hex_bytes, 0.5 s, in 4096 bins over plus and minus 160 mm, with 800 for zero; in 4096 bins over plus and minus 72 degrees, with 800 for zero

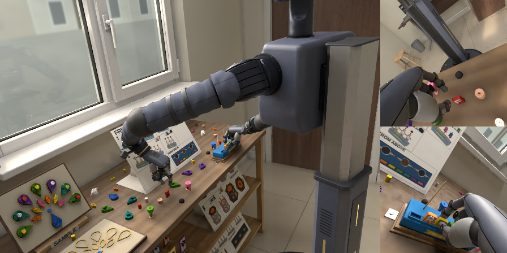R 134 643 1345, -27 94 20, -68 -34 65, 0, tips 18 53 119, 22 70 125, 6 36 72, -9 33 68, -20 34 62. L -174 641 1058, 8 100 -3, -95 8 29, 0, tips 17 -45 122, 21 -77 126, 5 -36 72, -9 -33 68, -19 -33 63. Base. Camera 1443, -4 36 93, 99 10 0

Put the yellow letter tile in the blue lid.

800800800800800800F147CB6F387480A8D6818800800800800800800800800800800800800800800800FFF800800800800800800800800800800800800800800800800800800
